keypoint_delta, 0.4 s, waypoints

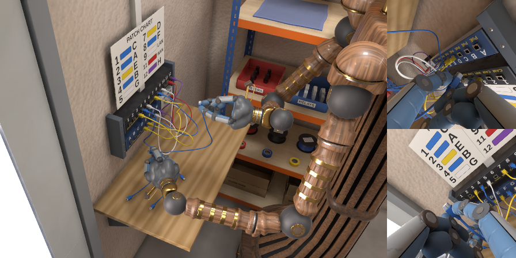R 84 805 1040, -97 3 26, 3 100 -1, 0, tips 0 21 146, 14 1 181, 0 -24 105, -14 1 181. L -106 1037 1018, -34 8 94, -94 8 -34, 0, tips 0 -21 146, 13 2 182, 0 25 104, -13 3 181. Base. Camera 1254, 3 66 75, 100 -5 0

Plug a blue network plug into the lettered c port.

R500500499t500504494i487500494m500498507r513500493 L470508532493482497493484498t500495494i485499492m500501506r513499493 B500500500
